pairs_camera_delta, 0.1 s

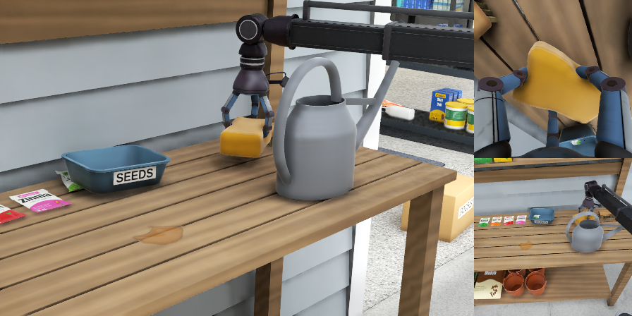R 31 -75 1912, -4 96 27, -23 26 -94, 79, tips 0 -46 147, 42 24 147, -42 24 147. Camera 571, 4 -96 -29

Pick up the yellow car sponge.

position x=+1 y=-27 z=-8 grip=-15 thumb thumb_x=+0 thumb_y=+2 thumb_z=+0 index index_x=-5 index_y=-3 index_z=+0 middle middle_x=+5 middle_y=-2 middle_z=+0
